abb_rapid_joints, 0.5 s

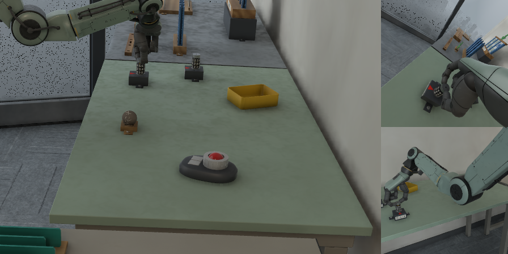R joints 8 36 74 36 -98 -68, 702 37 819, 0 0 -100, 37 93 0, 5, tips 13 38 129, 32 71 131, 8 54 84, -13 51 75. Torso joints 564. Camera 83 -1817 1416, 37 85 -38, 93 -37 6
MoveAbsJ [8.1,35.5,74.0,36.4,-97.8,-67.6], vmax, fine, tool0;
g_MoveTo 5.5;
Set_thumb [13.2,38.1,129.1];
Set_index [31.8,71.5,130.9];
Set_middle [8.2,53.9,84.3];
Set_ring [-13.3,50.6,75.1];
Set_torso [563.7];

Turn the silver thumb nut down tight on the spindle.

MoveAbsJ [8.1,35.5,74.2,36.3,-97.8,-67.6], vmax, fine, tool0;
g_MoveTo 6.7;
Set_thumb [23.6,35.5,128.5];
Set_index [23.5,74.2,130.3];
Set_middle [8.2,53.9,84.5];
Set_ring [-13.3,50.6,75.2];
